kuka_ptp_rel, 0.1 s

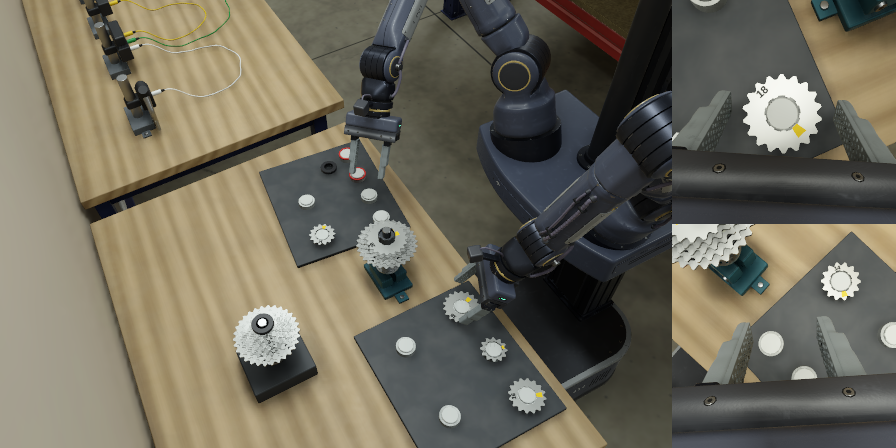R joints 51 25 56 119 146 -27 -23, 463 -175 172, 39 40 -83, 71 -71 0, 53. L joints -6 33 -7 135 0 -17 149, 414 139 58, 48 -25 -84, -46 -89 0, 86. Torso joints 535. Base. Camera 844 630 1123, -21 -58 -78, -90 44 -8

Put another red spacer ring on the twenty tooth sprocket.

R: PTP_REL {A1 1.82, A2 -0.09, A3 -2.30, A4 1.47, A5 -1.43, A6 2.92, A7 0.53}
